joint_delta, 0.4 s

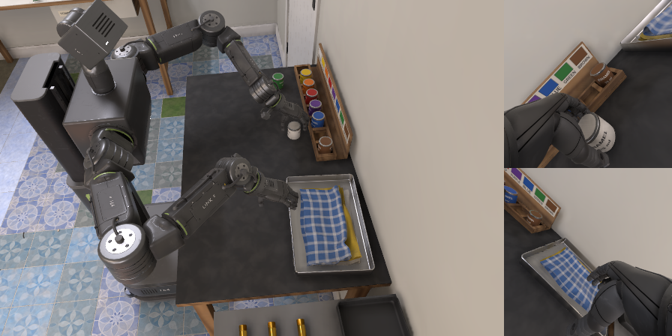R joints 122 74 -120 124 64 -61 58, 500 -291 151, 5 0 -100, 100 0 5, 72, tips 13 -3 104, 17 82 105, 3 82 105, -11 82 102, -23 82 89. L joints 96 31 -113 95 49 -51 78, 611 88 41, 8 -1 -100, -99 14 -9, 65, tips 13 0 105, 17 -78 106, 3 -77 106, -11 -79 102, -22 -76 91. Torso joints 635. Base. Camera 431 -829 998, 1 62 -79, 100 -8 -5

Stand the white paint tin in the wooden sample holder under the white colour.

R500500500500500500500501t500499500i500501500m500500500r500500500l500500500 L499500500498500501499494t500495500i500505500m500505500r500506500l499506501 B500500500
